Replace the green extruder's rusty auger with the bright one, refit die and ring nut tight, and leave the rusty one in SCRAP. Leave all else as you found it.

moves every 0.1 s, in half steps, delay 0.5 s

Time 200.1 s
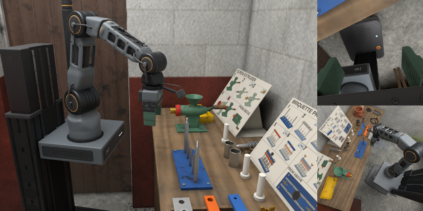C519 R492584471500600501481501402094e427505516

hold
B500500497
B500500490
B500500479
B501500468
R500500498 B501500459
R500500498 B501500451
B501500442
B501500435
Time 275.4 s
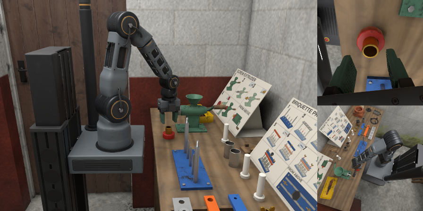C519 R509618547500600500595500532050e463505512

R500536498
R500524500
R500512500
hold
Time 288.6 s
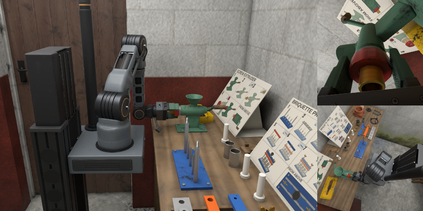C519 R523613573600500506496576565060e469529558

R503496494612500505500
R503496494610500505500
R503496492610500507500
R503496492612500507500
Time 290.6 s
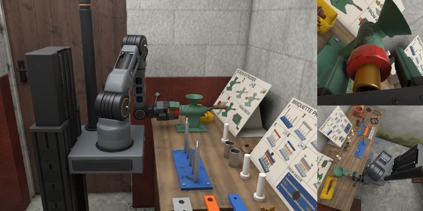C519 R524613573600499505502411455073e470529558

R498500500380502492500
R500500500380502492500
R500500500380500492500
R500500500380500494500
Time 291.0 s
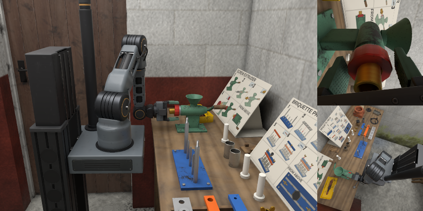C519 R523613573600499506498405530073e470529558

R498500500380500494500
R498500500380500492500
R500500500380500492500
R500500500378502492500
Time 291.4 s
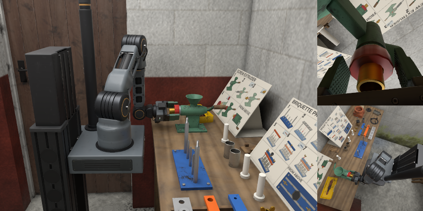C519 R523613573600500506494462592073e470529558

R500498500380502492500
R498500500380500492500
R498500500380500494500
R498500498386500495460
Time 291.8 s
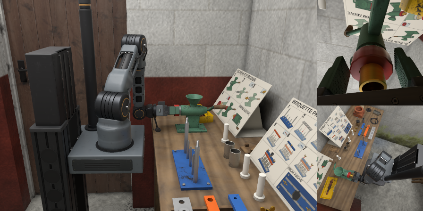C519 R523613573600500507494548588073e469529558

R500498500428500496460
R500500500474500499460
R500500500496500499460
R500500500500500500460
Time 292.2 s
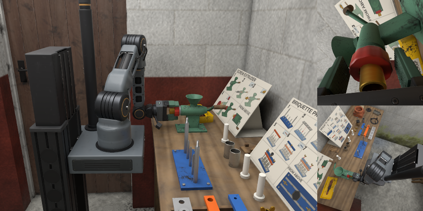C519 R523613573600500506499598519073e469529558

R500502500500500500490
R500502500510500501490
R500502500550500503490
R500502500594500507500
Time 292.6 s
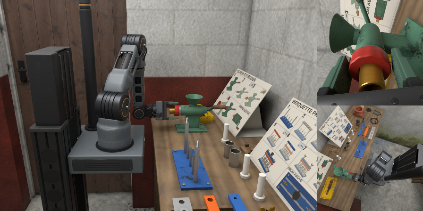C519 R522613573600501506501594465060e469529558

R500500500616498508500
R500500500622498506500
R500500500622500508500
R500498500620500508500
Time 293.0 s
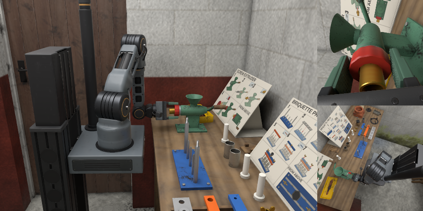C519 R522613573600500506501594467060e469529558

R500498498620500508500
R500496498622500506500
R500496498622498506500
R500496498620498506500
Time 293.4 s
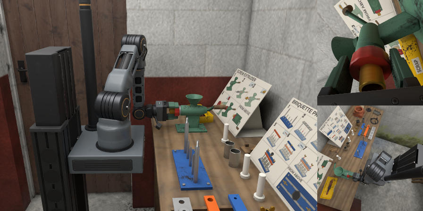C519 R523613573600500506497591541060e469529558

R501496496620500506500
R501496496620500506500
R501496494620500506500
R501496494622500506500
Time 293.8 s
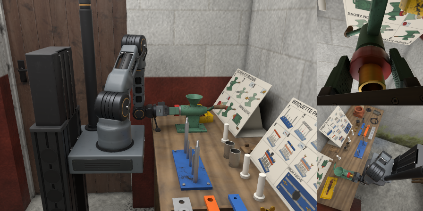C519 R523613573600501506494525597060e469529558

R501498494622500506500
R501498494620500506500
R501498492620500506500
R501500492612500505510
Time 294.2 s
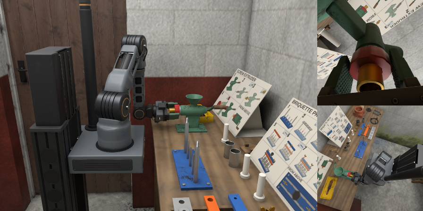C519 R523613573600500506495441581060e469529558

R501500492572500504500
hold
hold
hold
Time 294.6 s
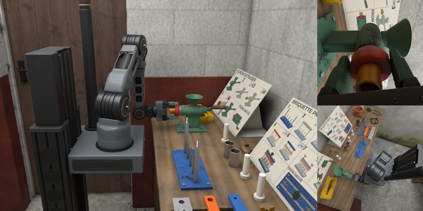C519 R523613574600500506500400505060e469529558

hold
R500500500452500498500
R500500500402502493500
R500500500380502492500
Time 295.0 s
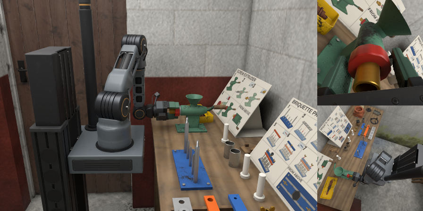C519 R523613573600500506503412453070e470529558

R500500500380500492500
R500500500380500494500
R500500500380500492500
R500500500380500492500
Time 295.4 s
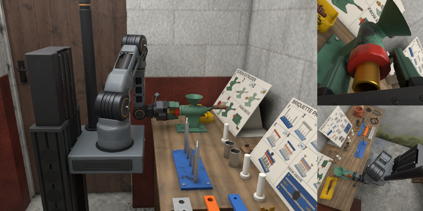C519 R523613573600500506502406465070e470529558

R500500500378500492500
R500500500380502492500
R500500500380502492500
R500500500380500494500
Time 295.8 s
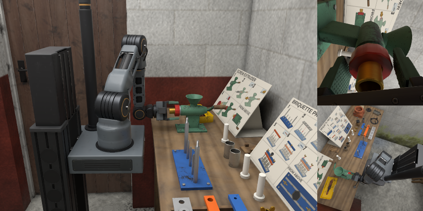C519 R523613573600500506497413550070e470529558

R500498500380500494500
R500500500380500492500
R500500500380500492500
R500500500378500492500
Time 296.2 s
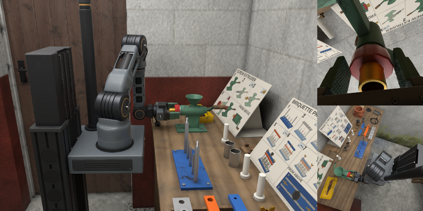C519 R523613573600500506494484598070e470529558

R500500498378500492500
R500500500380502492500
R500500500388502493460
R500500500428500496460
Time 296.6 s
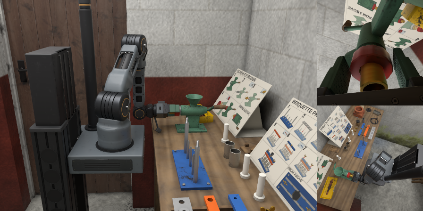C519 R523613573600500506495566575070e469529558

R500500498474500499460
R500498500496500499500
R500500500500500500460
R500502500500500502490
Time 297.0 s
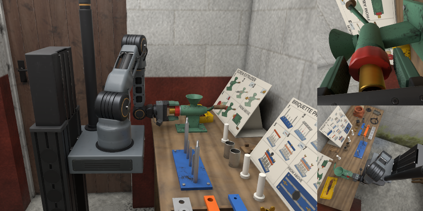C519 R523613573600500506500600496070e470529558

R500502500508500501490
R500502500550500505490
R500502500594500507500
R500500500616498508500
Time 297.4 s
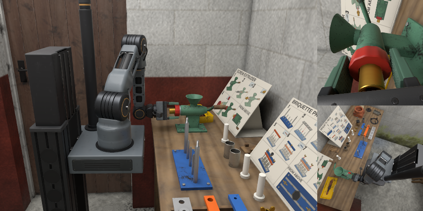C519 R523613573600500506502594465059e469529558

R500500500622498508500
R500500500622500508500
R500498500620500508500
R500498500620498508500
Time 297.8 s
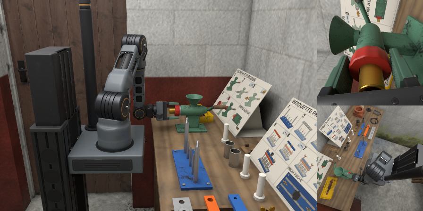C519 R523613573600500506501598478059e469529558

R500498500622498508500
R500496498622498506500
R500496498620498506500
R500496498620498506500
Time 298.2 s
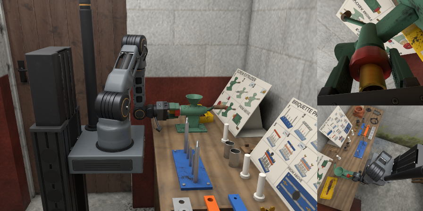C519 R523613573600500506496579561059e470529558

R501496496622500506500
R499496496622500506500
R499498496620500506500
R499498496620500506500
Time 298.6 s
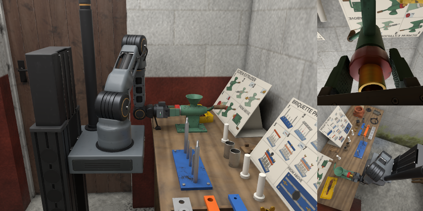C519 R523613573600500506494503600059e470529558

R499498494620500506500
R499498494620500506500
R499500494612500505510
R499500494572500504500
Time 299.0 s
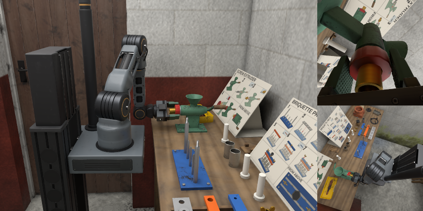C519 R523613574600500506496425566059e470529558

hold
hold
R500500500500500500500
hold
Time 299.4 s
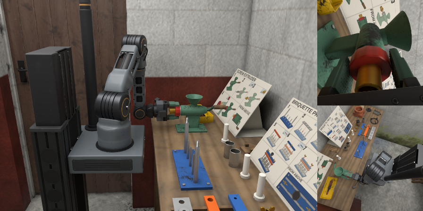C519 R523613574600500506501401483059e470529558

R500500500492500499500
R500500500450500495500
R500500500406500493500
R500500500384500492500
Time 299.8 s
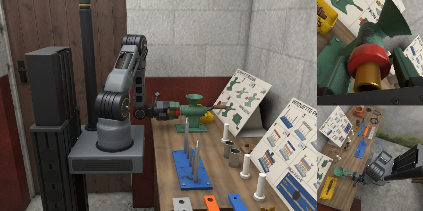C519 R523613573600500506502412453069e470529558

R500500500380502492500
R500500500380502492500
R500500500380500494500
R500500498380500494500
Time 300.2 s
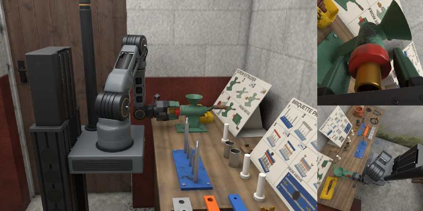C519 R523613573600499506501403475069e470529558

R500500498380500492500
R500500500378500492500
R500500500378500492500
R500498500380500492500
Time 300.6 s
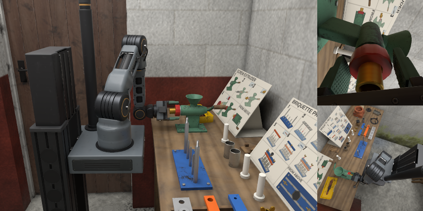C519 R523613573600499506496419559069e470529558

R500500500380500492500
R500500500380502492500
R500500500380502492500
R500500500380500494500
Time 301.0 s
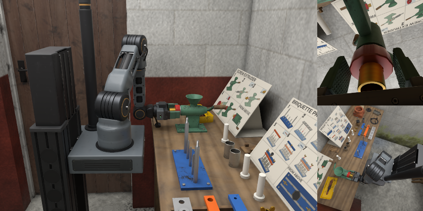C519 R523613573600500506494495600069e470529558

R500500500380500494500
R500500500380500492500
R500500500388500493460
R500500500428500496460
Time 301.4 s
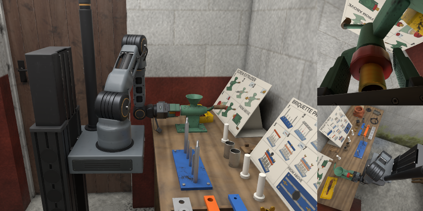C519 R523613573600500506496574567069e470529558

R500498500472500498460
hold
R500500500500500500460
R500500498502500500490
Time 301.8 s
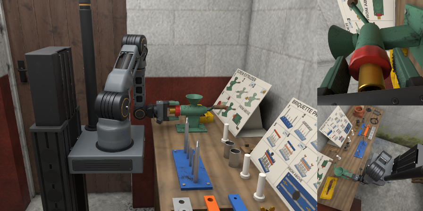C519 R523613573600500506501599486069e470529558

R500500498500500500490
R500500498500500500490
hold
hold
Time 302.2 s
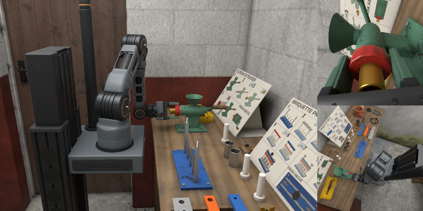C519 R523613573600500506502594465059e470529558

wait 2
R500500498550500503500
R500500500598500505500
R500500500620500508500
R500500500620500508500
R500500500620500508500
R502498500622500508500
